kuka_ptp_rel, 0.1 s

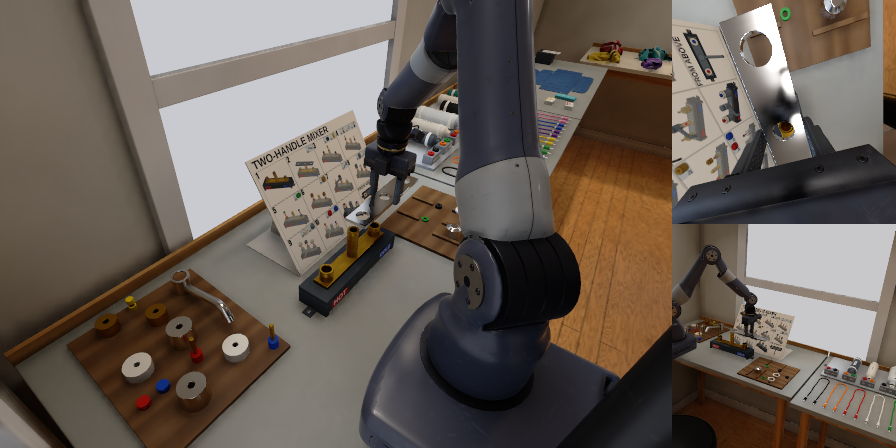R joints 43 41 90 0 49 -133, 392 -306 166, 0 0 -100, -100 0 0, 53. Torso joints 584. Base. Camera 56 388 655, 45 -65 -61, -81 -59 3

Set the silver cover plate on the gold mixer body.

PTP_REL {A1 -2.41, A2 -1.93, A3 2.68, A4 0.00, A5 -0.76, A6 2.41}
GRIP(42.0)
